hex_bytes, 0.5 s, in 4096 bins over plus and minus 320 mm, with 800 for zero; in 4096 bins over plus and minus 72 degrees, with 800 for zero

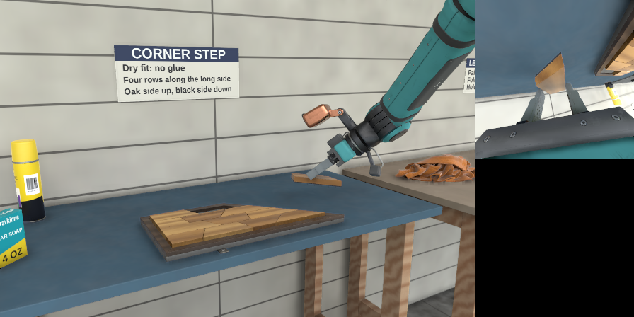R 201 245 989, -71 64 31, -44 -4 -90, 42. Camera 325, 0 20 98, 100 1 0

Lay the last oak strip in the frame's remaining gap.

67BA81A1859783164ABA9
